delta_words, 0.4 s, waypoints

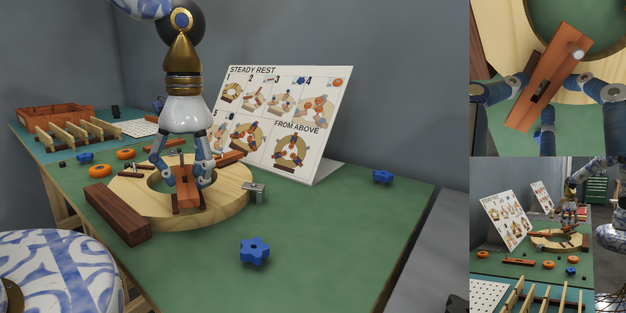R -85 198 423, -2 100 -1, 97 2 26, 43, tips 0 -32 147, 24 14 146, -24 14 146. Base. Camera 279, 0 35 94, 100 1 0

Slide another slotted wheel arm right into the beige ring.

R right 2 down 5 tipaway 1 ccw 1 close 15t500505499i499497499m501497499 B500500500
